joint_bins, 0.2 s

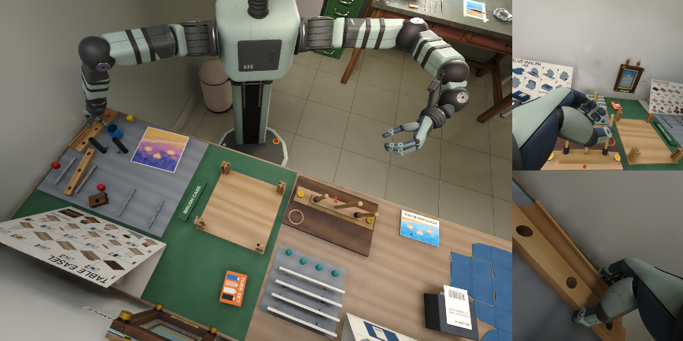R joints 122 59 -49 89 10 4 53, 108 -713 22, 0 1 -100, -49 -87 -1, 62, tips 13 3 105, 18 80 107, 3 74 105, -11 75 102. L joints 130 78 60 85 38 -52 -39, 500 333 375, -13 -86 -49, -99 16 -3, 20, tips 12 -23 105, 18 -55 105, 3 -55 105, -10 -56 102. Torso joints 763. Base. Camera 832 -99 962, -41 7 -91, 10 99 3

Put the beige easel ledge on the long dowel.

128 128 128 128 128 128 128 141 129 137 126 127 122 128 128 123 127 128 124 128 128 128 128 128 128 128 128 61 128 128 128 128 128 128 128 128 128 128 128 128 128 128 128 128
